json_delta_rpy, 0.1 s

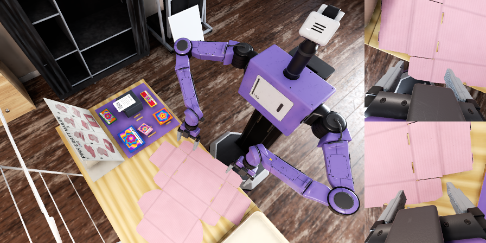R 470 -155 870, 30 18 -94, 30 -95 -8, 94. L 387 144 871, 35 1 -93, 24 -97 8, 94. Base. Camera 820 219 2000, -32 -38 -87, -79 62 2

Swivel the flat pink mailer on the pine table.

{"right": {"position": {"x": 0.0, "y": 0.1, "z": -8.9}}, "left": {"position": {"x": 0.0, "y": -0.4, "z": -9.1}}}
